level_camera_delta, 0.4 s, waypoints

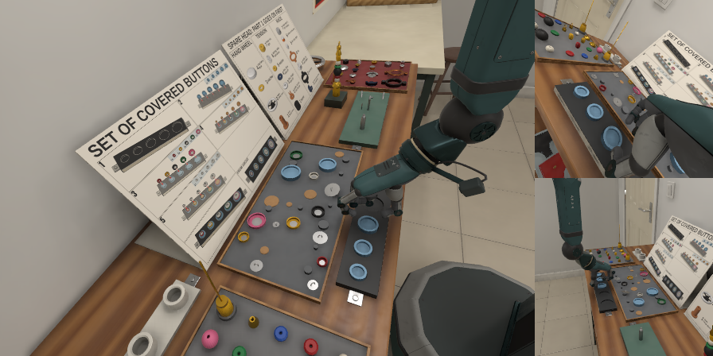R 147 442 338, -6 100 -5, -99 -6 9, 30, tips 16 16 107, 16 77 108, 6 44 69. Camera 474, -8 68 73, 99 12 0

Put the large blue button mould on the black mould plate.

R460489655504530495503t500498502i499503501m500500505
